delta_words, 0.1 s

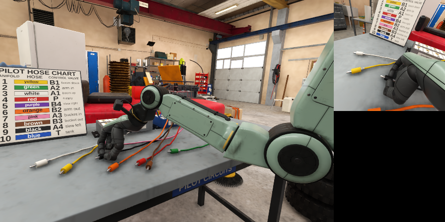R -192 253 500, -29 92 -26, -67 0 74, 1, tips 22 41 128, 25 68 130, 8 53 76, -13 50 68. Camera 1100, 1 18 98, 100 -4 0

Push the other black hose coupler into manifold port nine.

R down 1 close 1t503521489i503482489m500501499r500502499
